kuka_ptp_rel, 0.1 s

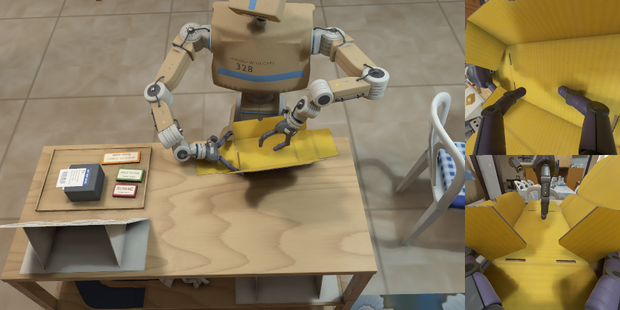R joints 75 26 -75 60 -60 52 117, 446 -54 857, -23 93 -27, 97 24 -1, 126, tips 0 -102 126, 0 102 128. L joints 101 32 -89 109 -58 5 95, 422 55 876, 15 -55 -82, -20 79 -57, 53, tips 0 34 145, 0 -36 147. Torso joints 369. Base. Camera 1399 56 2163, -58 -9 -81, -10 99 -4

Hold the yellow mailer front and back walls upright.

R: PTP_REL {A1 -0.87, A2 0.89, A3 2.17, A4 2.03, A5 -0.09, A6 -1.04, A7 1.01}
L: GRIP(72.6)
